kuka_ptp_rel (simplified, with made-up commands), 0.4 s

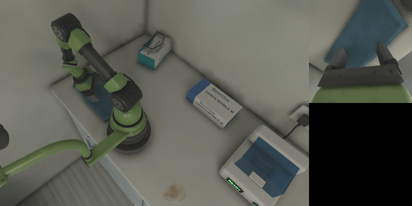R joints -8 52 116 -38 38 -23, 238 -12 57, -25 -29 -92, -75 66 -1, 80. Camera -308 221 809, 36 -42 -83, -69 -72 6

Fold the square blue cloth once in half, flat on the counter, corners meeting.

PTP_REL {A1 0.20, A2 -0.01, A3 0.03, A4 -0.10, A5 -0.22, A6 -0.53}
